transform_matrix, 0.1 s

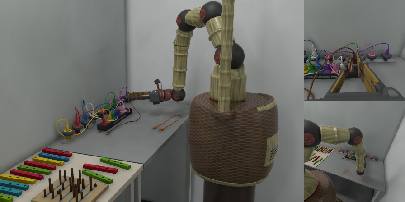R 684 -191 100, 97 20 -15, 20 -98 -1, 16. Base. Camera -613 1675 734, 51 -82 -28, -85 -53 0
matrix: 0.149 0.204 0.968 0.684 0.026 -0.979 0.202 -0.191 0.989 -0.005 -0.151 0.100; gripper: 0.016
base: 0.000 0.000 0.000

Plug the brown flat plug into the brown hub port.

matrix: 0.145 0.184 0.972 0.696 0.022 -0.983 0.183 -0.191 0.989 -0.005 -0.146 0.080; gripper: 0.000
